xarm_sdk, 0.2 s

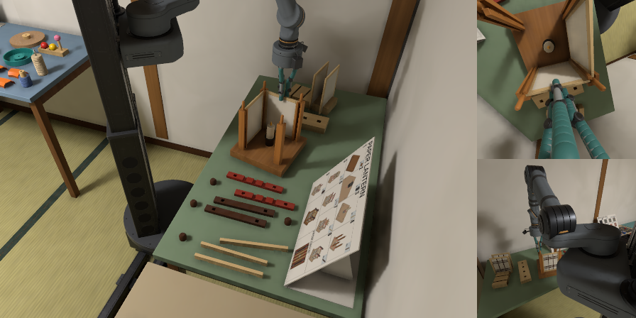R 491 -149 213, 0 -1 -100, -96 28 0, 11. Base. Camera 46 -1245 999, 18 70 -69, 97 -24 0
arm.set_servo_cartesian([491.0, -148.7, 212.7, 180.0, -0.5, -106.1])
arm.set_gripper_position(73)
base.move(0.0, 0.0, 0.0)

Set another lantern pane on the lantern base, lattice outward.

arm.set_servo_cartesian([492.9, -149.2, 208.7, 180.1, -0.6, -106.0])
arm.set_gripper_position(1)
base.move(0.1, 0.0, 0.0)
